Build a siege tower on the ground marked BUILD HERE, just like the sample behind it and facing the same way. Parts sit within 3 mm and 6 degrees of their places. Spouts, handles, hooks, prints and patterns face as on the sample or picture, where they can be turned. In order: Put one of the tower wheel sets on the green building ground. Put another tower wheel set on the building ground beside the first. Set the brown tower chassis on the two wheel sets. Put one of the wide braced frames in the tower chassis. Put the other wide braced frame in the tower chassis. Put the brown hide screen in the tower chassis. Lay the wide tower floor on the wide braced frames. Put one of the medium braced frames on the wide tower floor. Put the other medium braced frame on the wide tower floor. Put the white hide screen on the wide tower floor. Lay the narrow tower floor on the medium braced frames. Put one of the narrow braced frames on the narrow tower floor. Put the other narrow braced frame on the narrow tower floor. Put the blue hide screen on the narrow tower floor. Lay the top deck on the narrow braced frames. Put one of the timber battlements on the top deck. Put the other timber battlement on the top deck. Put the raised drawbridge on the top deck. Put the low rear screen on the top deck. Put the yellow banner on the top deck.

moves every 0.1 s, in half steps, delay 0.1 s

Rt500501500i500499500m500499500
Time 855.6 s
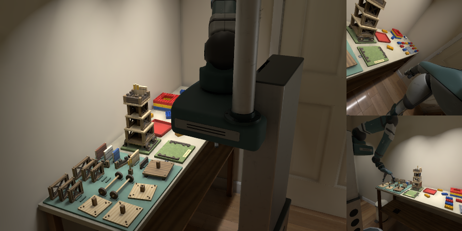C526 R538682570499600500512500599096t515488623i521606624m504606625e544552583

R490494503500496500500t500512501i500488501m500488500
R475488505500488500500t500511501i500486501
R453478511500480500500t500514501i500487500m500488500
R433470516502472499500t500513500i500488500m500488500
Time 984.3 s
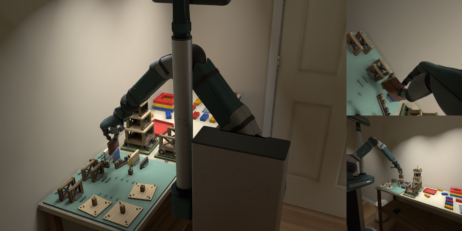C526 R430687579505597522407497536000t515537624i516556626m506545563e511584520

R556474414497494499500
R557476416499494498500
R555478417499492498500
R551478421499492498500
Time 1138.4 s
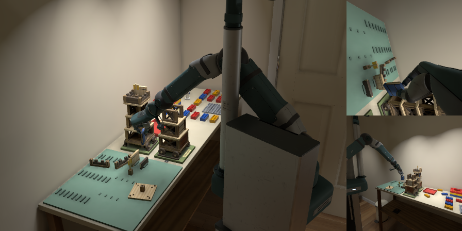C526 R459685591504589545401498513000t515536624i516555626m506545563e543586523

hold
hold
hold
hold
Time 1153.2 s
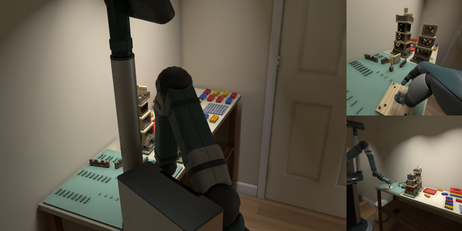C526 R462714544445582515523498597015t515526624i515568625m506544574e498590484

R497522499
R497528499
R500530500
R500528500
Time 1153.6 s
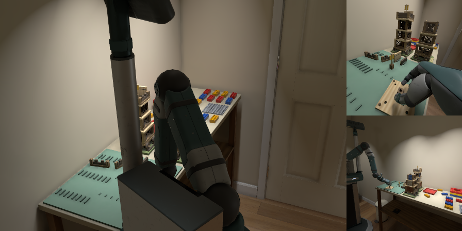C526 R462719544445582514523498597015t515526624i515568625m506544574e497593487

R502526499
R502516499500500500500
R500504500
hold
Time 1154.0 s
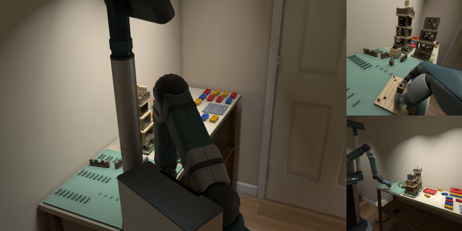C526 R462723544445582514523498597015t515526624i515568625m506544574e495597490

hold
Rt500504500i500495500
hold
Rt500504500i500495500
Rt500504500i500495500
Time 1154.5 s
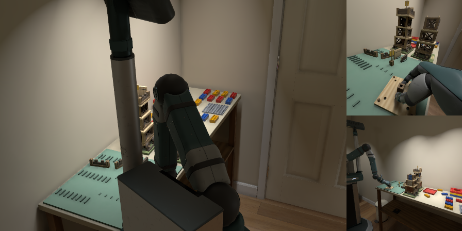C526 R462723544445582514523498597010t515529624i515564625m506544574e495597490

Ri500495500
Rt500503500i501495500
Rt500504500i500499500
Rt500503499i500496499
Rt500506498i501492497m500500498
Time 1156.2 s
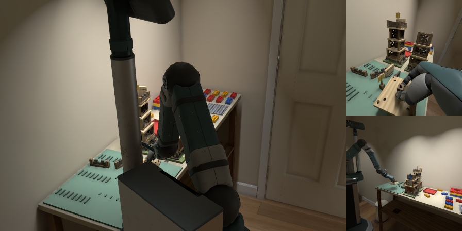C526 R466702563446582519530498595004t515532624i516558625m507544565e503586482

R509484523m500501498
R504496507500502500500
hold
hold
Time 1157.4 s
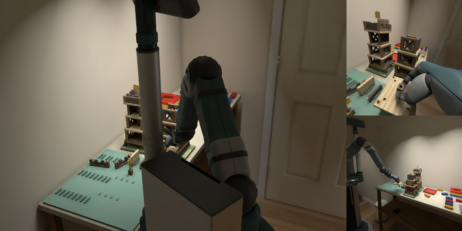C526 R485699581447582521535498594005t515532624i516558625m507545562e518585493

hold
hold
hold
hold
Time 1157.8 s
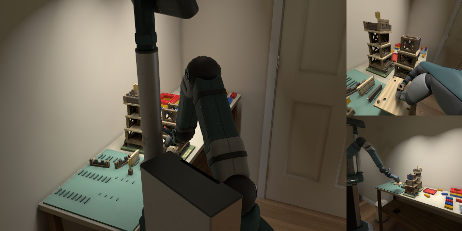C526 R484698580447582521535498594005t515532624i516558625m507545562e518585493

R499498498
hold
hold
Rt502510498i501492498
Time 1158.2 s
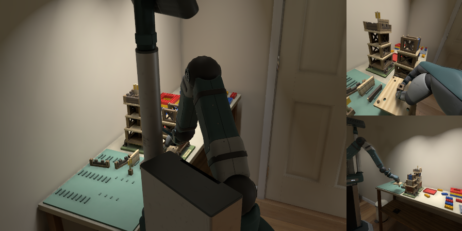C526 R484698580447582521535498594005t515532624i516558625m507545562e518585493

hold
R502486503
R503468510
R504442519500502500500
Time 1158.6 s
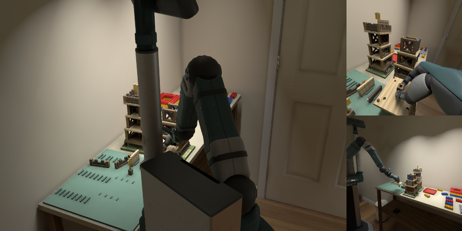C526 R484697581447582522535498594004t516533624i516559626m507545562e519585492

R506418526
R507404531500504500500
R508398533
R509400539498504501500
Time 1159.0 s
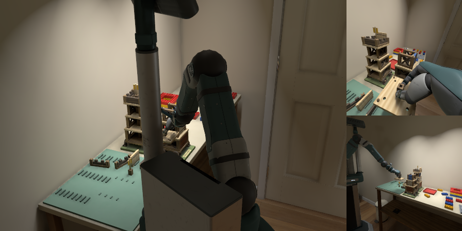C526 R485679587448582522537498593004t516533624i516559626m507545562e521579486

R510406550498504501500
R515418565500506500500
R519432579500506500500
R522450589498508501500
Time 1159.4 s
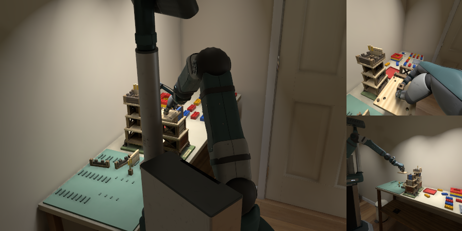C526 R488660598448582524540499592004t516533624i516559626m507545562e524577483

R523468598498508501500
R522488594500506500500i502490496
R520508581500506500500
R516526555
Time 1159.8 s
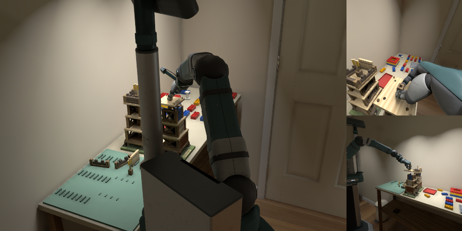C526 R492655618449583525544501590004t516533624i516559625m507545562e524585494

R509536527
R503530505
hold
R502502499
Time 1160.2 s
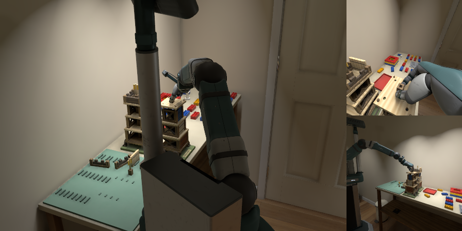C526 R493661623450583525546501589004t516533624i516559625m507545562e524592500

hold
hold
hold
R499502498501496497500
R499504498503494494500
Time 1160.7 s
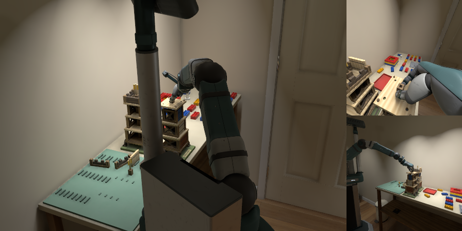C526 R493661623450583526546500589004t516533624i516559625m507545562e524592500

R499506498501494495500
R501506497
R501510497
R500512500
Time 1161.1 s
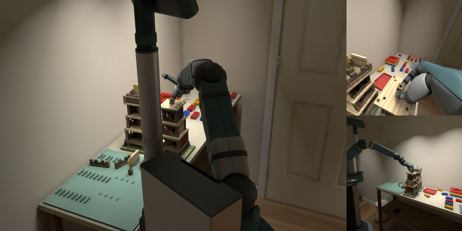C526 R493663623452584525543498590004t516533624i516559625m507545562e524592501

R501514502
R503514501
hold
hold
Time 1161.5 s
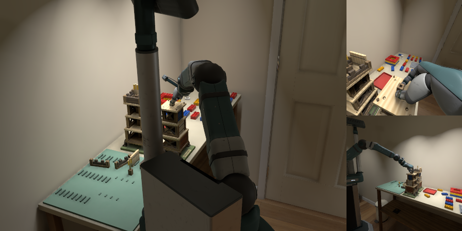C526 R494665623452584525543498590004t517533624i516559625m507545562e523593501

hold
R503502501t500510497i501491498
R503500501
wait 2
Rt500507498i501493498
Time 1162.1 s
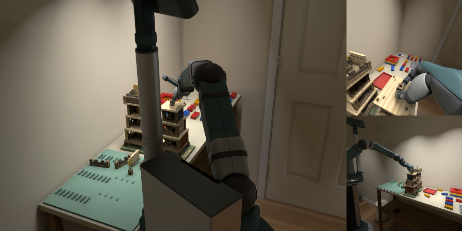C526 R494665623452584525543498590004t517533624i516559626m507545562e524593501

Rt500502499i500498499
Rt500499500i500501500
Rt500497500i500503500
R500500500500500500500t500495500i500505500
Rt499490500i499511500m500499505
Rt499494500i499509500m500499504
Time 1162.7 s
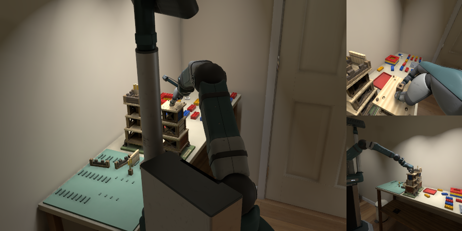C526 R494665623452584525543498590011t517528624i516563626m507545562e524593501

Ri499505500m500498508
Rm500499507
Rm500500506
hold
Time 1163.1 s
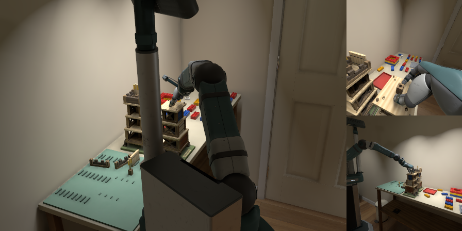C526 R494665623452584525543498590018t516523624i515570626m507543571e524593501

Rm499500502
R502496499
R502484499m500500501
R500472500
R499462498
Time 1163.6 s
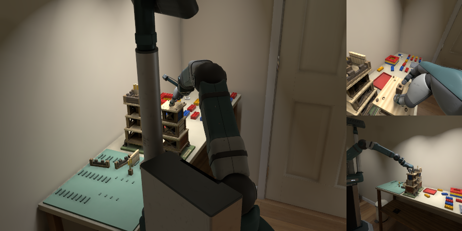C526 R494664623452584525543498590018t516523624i515570626m506543574e524593501

R499458498
R500458500
R500466500
R500480500
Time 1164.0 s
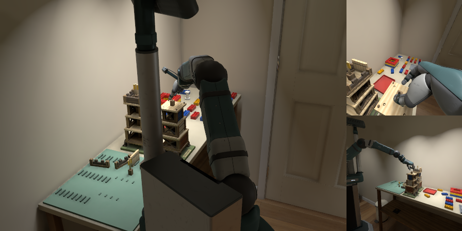C526 R494656623452584525543498590018t516523624i515570626m507543574e524590499

hold
R500498500
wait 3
R502500499
hold
hold
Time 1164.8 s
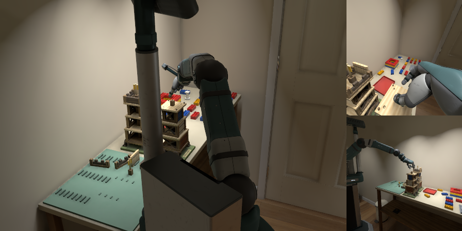C526 R494653623452584525543498590018t516523624i515570626m507543574e524590499

hold
Ri500502500m500500501
Rt499492502i501510502m499499510
Rt499479502i500523501m498512533
Rt500472500i502526500m497542547
Rt500473497i503521498m498556539
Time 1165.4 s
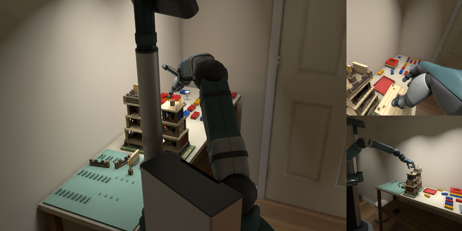C526 R494653623452584525543498590043t515509627i516587627m505547598e524590499

Ri505514497m500545517
Rm501524502
Rm500513499
Ri501503499
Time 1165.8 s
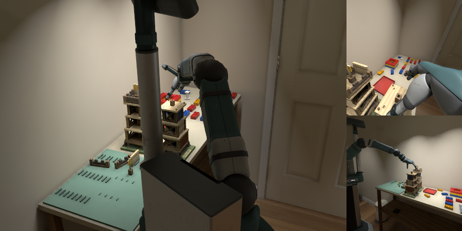C526 R494653623452584525543498590096t515488623i520603625m504600625e524590499

hold
hold
hold
R511500487501502502500t500516502i500488501m500488500
R524500470502506503500
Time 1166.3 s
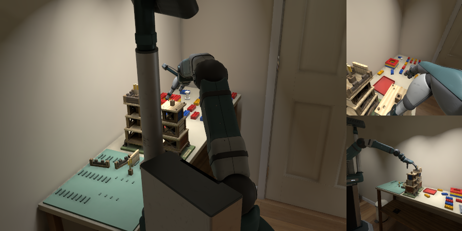C526 R494653623452584525543498590096t515488623i521604625m504606625e524590499

R540500449503508505500t500514501i500489500m500488500
R550498436503510505500t500509499i500492499m500488500
R555500428503512505500t500509499i500491499m500488500
R553500432501512506500t500511500i500489500m500488500
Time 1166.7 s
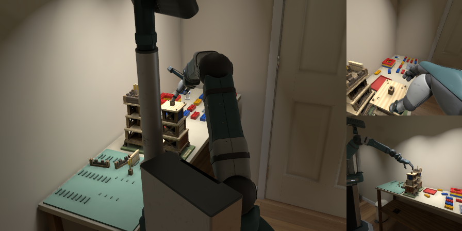C526 R501653614451582529548497588070t515505625i521589626m504591625e527582490

R541502448500510504500t500512500i500488500m500488500
R528500465501506502500t500510500i500488500m500488500
R513502483t500509500i500488500m500488500
R506500494t500509500i500489500m500489500
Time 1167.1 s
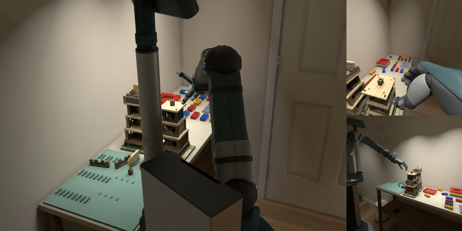C526 R510653603450580534554498584041t515519624i521575625m504575625e530575481

Rt500509500i500495500m500494500
Rt500504500i500496500m500496500
Ri500499500m500499500
Rt500503499i500496499m500497499 B499500501
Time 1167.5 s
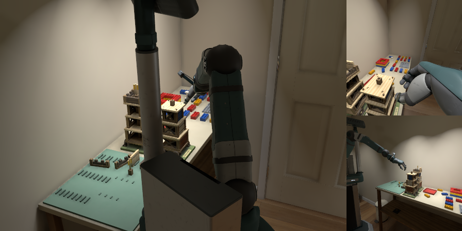C526 R511653602450580534554498584023t515528625i521566625m504565626e531574480

Rt500502499i500498499m500499499 B495500509
Rt501506498i500496499m500498499 B487500523
R495498499t500501500i500501500m501500500 B477499541
Rt500504500i500498500m500499500 B469498557
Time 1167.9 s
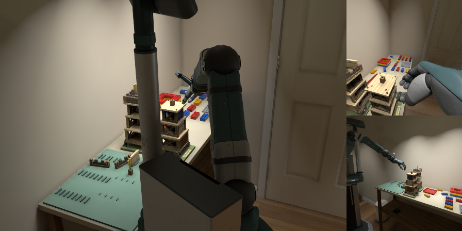C526 R505653601450580533552498585017t515531623i521562625m504563625e528574479

R495498496500500500500t500506499i500497499m500498500 B463498568
Rt500498501i500502501m500501501 B460497572
R502500499 B459497574
B460497570
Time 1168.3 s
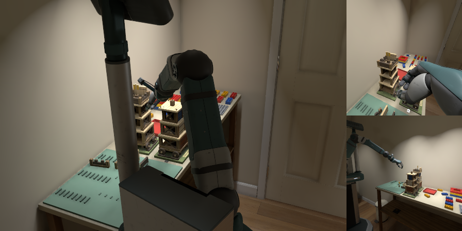C526 R463653584444580523536498593011t515535623i521560624m504562625e508574468

B465498561
B471498551
B480499537
R504500502 B489499519
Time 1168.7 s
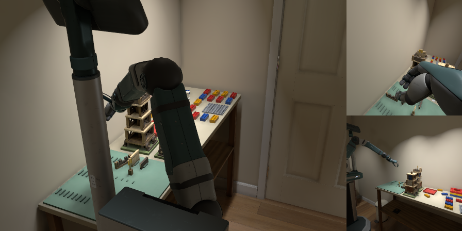C526 R425653559441580513518498598018t515530624i521564626m504564626e490574454

hold
R505500504
hold
hold
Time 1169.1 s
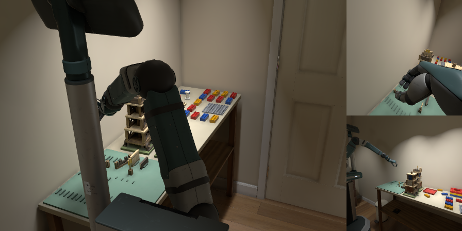C526 R419653555441580511515498599018t515530624i521564626m504564626e487574451

hold
hold
R498516513 B500500500
R496536525501502502500
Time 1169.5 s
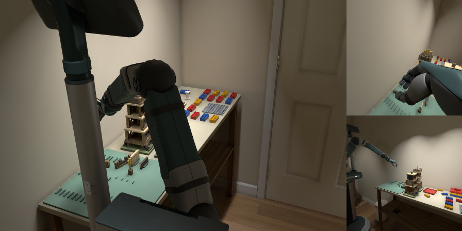C526 R419653555441580511515498599018t515530624i521564626m504564626e487574451

R495558542499504503500
R492574553500506504500
R490582559500506504500
R491584561502506503500
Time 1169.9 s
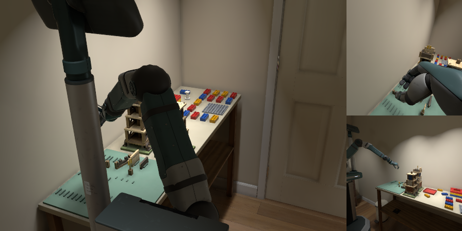C526 R417664563440579512518498598019t515530624i521564626m504564626e483581460

R494584561502506503500
R494586561502506503500
R492584562502506503500
R493586564502506503500
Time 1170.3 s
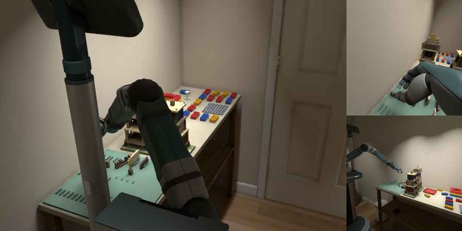C526 R415682576438577515522498598019t515530624i521564626m504564626e477596474

R493584564502506503500
R495584559502506503500
R497580546502504503500
R498576532502504503500
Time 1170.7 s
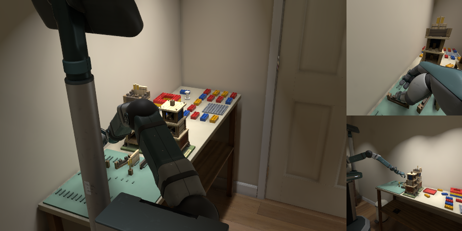C526 R413700589437576517525499597019t515530624i521564626m504564626e474615484

R500560516
R502544508
R504522502
R503508501
